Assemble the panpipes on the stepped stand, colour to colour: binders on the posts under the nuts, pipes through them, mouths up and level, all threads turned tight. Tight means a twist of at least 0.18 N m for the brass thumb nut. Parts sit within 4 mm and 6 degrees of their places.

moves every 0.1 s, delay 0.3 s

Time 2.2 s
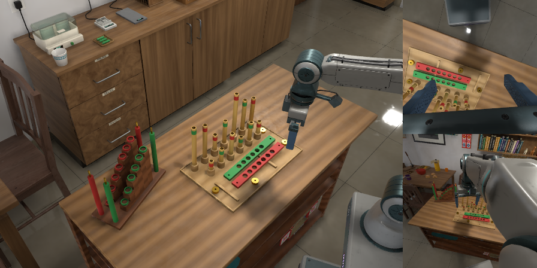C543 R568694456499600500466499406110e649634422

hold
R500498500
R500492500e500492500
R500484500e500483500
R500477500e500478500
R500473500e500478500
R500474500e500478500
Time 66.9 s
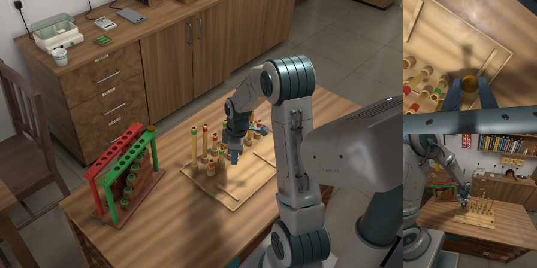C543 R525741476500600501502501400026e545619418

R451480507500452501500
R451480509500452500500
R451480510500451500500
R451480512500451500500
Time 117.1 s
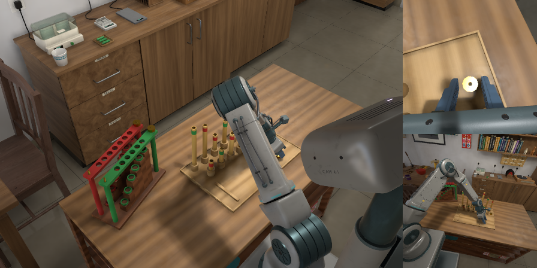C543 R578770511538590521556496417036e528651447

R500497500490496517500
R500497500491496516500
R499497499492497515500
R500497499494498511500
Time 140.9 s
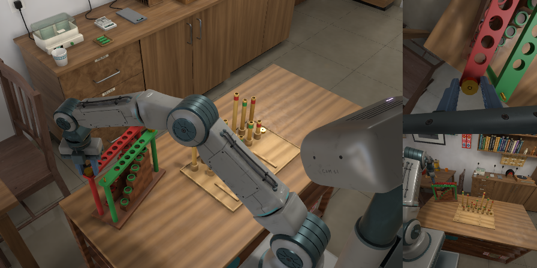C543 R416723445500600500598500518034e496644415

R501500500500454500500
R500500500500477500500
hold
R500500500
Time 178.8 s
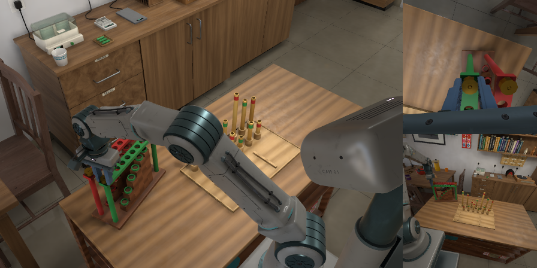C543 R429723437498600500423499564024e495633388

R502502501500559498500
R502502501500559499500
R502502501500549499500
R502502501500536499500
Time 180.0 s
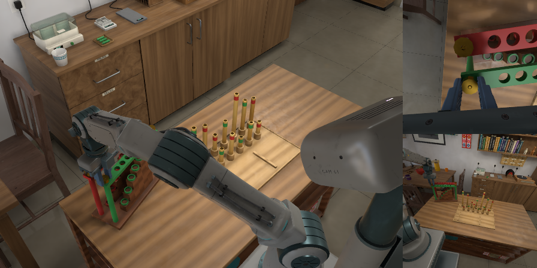C543 R429723437499600500552500585036e490637378

R500491500
R500479501500500500496
R504467504500496500500
R509462508500491500500
R520471518499479500500
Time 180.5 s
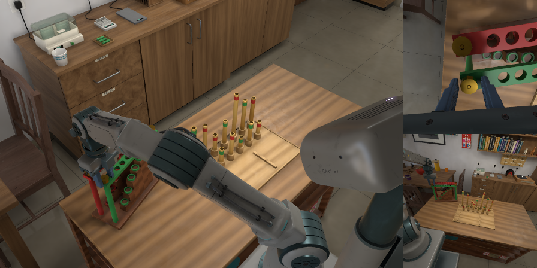C543 R429721437499600500552500585036e491636378

R531485528499465500500
R538495536499454500500
R541498538499448500500
R541498538499446501500
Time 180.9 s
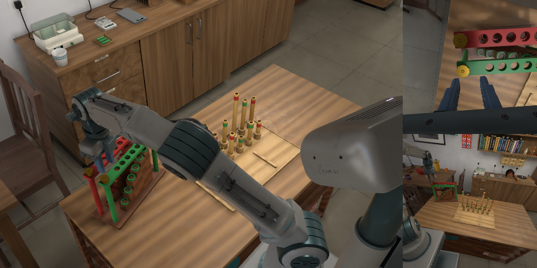C543 R437708444499600500525500597032e498630383

R541499537500445501500
R542499537500445500500
R541499537500445500500
R541499538499445500500
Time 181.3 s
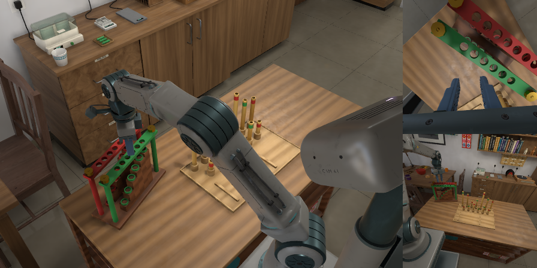C543 R454707460499600499450500587032e508625394

R541499538499445500500
R541498538500445500500
R541499538500445501500e517501523
R542499538500445501500
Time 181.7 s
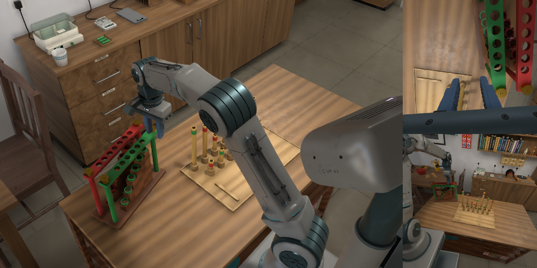C543 R470707474500600499406500534032e516623405

R541499538500445500500
R541499538500445500500
R541499538500445500500
R542499538500445500500
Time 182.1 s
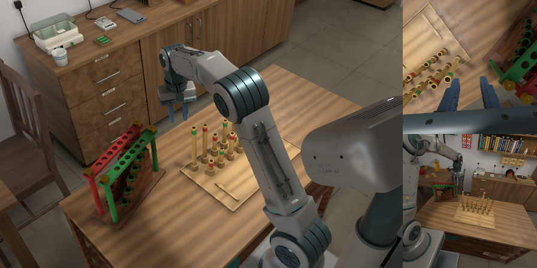C543 R487706490500600500410500456032e524624415

R541499538500445500500
R541500538500445500500
R541499538500445500500
R541499538500445501500
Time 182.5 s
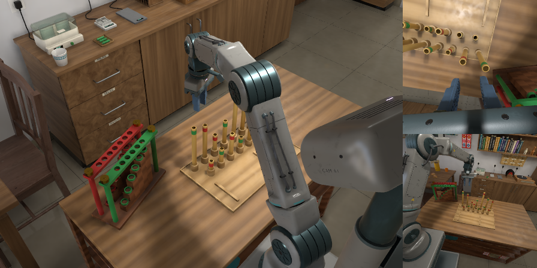C543 R505706506501600500469500405032e533628427

R541499538500445501500
R538504535500449500500
R533510530501456500500
R521517520501469501500
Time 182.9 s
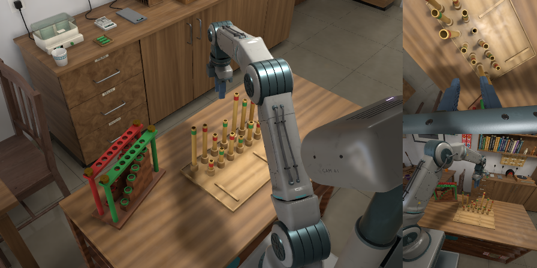C543 R522705522500600500546500411032e544635439

R510521510500482501500
R502516503500492500500
R500507500
hold
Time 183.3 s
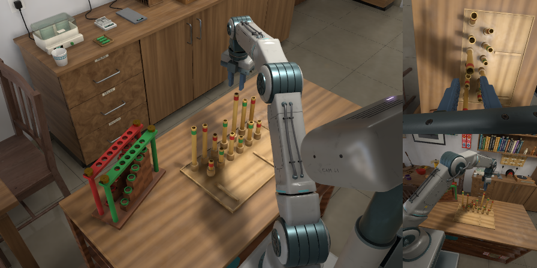C543 R534710533499600501586501449032e550643447

hold
R499509500
R499517499
R500522498
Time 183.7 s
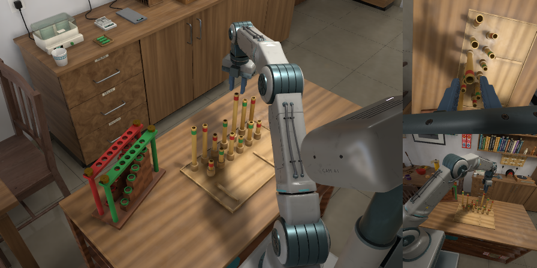C543 R535713534500600501588501453032e550643447

R500521499
R500517500
R500511500
hold
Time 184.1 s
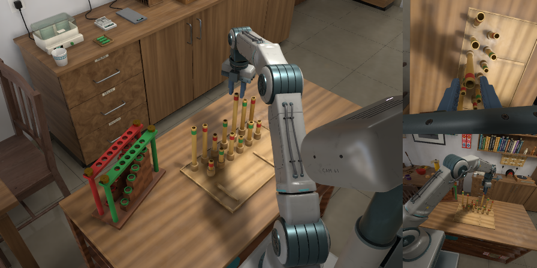C543 R535720533500600501588501453032e550644448

R500501499
R500500500500500500479
hold
hold
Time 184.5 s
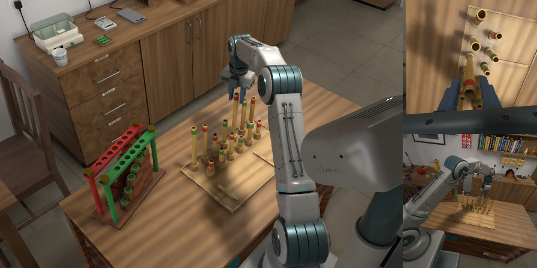C543 R535724533500600501588501453032e550645449

hold
R500498499
R500488500500500500494
R500476500
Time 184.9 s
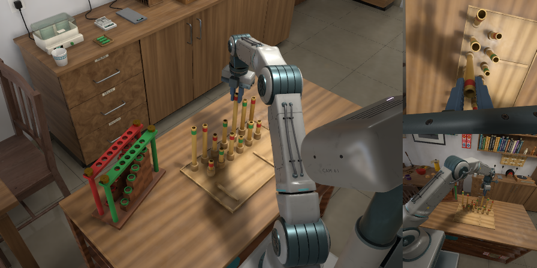C543 R535724533500600501588501453017e550645449

R499463500
R499453499
R496447497
R493446495
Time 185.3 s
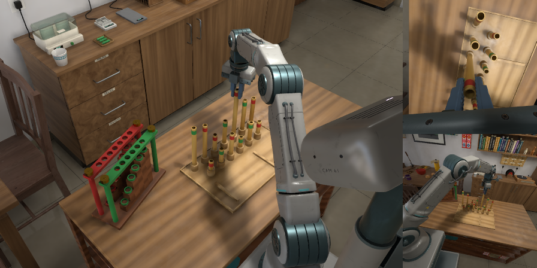C543 R534713533500600501588501453017e550643447

R489447492
R486449489
R480452485
R474455481
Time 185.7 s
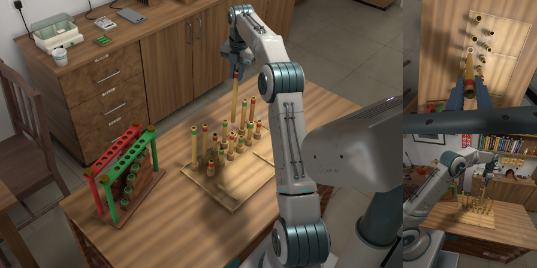C543 R532693531500600501588501453016e549640444

R469461478500500501500
R465466475
R462473472501500501500
R459479470
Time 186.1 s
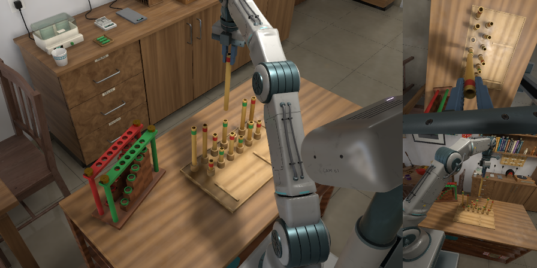C543 R520672522499600501588502453016e544636440

R457485468
R456490468
R456494468500500501500
R456496467
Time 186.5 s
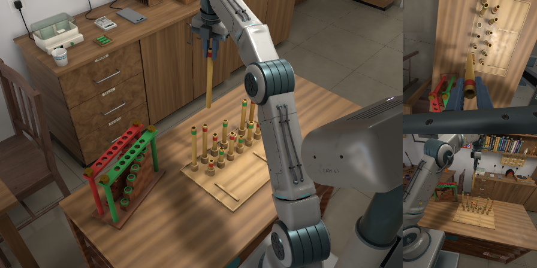C543 R504664511498600502588503453016e538630432

R456498467
R455499467500500501500
R455499467
R455498467501500501500
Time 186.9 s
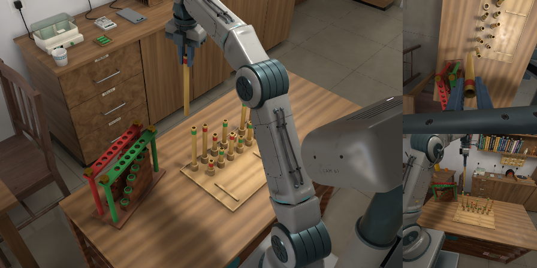C543 R486662497497600502588503453016e532626424

R455498467
R455498467500500501500
R456499468500500501500
R456499468
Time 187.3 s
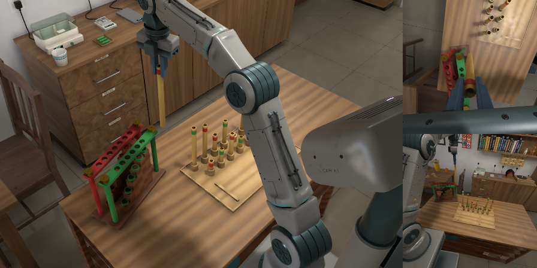C543 R466662483496600503588505453017e525625418

R456499468500500501500
R455498467
R455499467
R456500468500500501500
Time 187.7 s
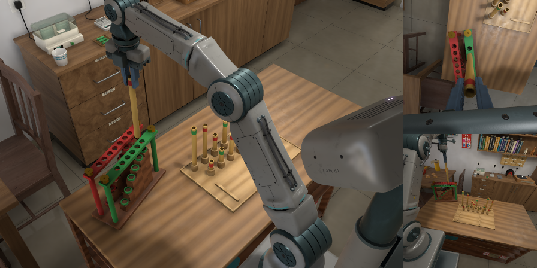C543 R447661470495600503588506453017e516628415

R461506472
R469512477
R481519486
R492521494
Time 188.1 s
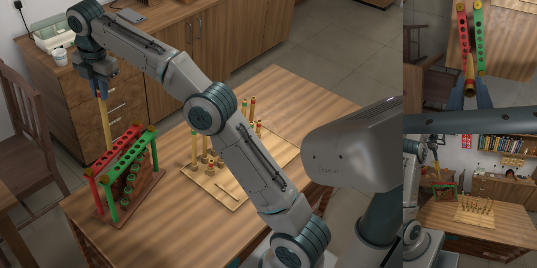C543 R429662456494600504588507453017e503636412

R500514499
R501504500
hold
hold
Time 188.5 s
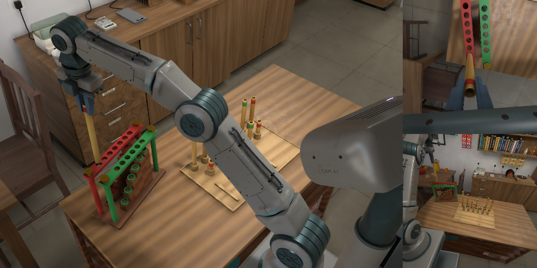C543 R424669452494600503588507453017e502636410

R500504499
R499508498501500500500
R499512499
R499516500500500499500
